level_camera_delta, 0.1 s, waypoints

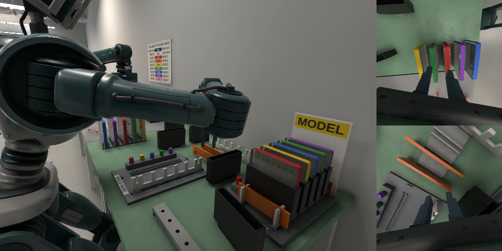R 78 266 661, -1 100 -1, 98 1 -19, 30. L -291 137 899, -1 100 0, -97 -1 -26, 30. Base. Camera 358, 0 28 96, 100 -1 0

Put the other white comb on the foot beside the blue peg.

R513500512501490499500 L500499500500501499500 B499500500
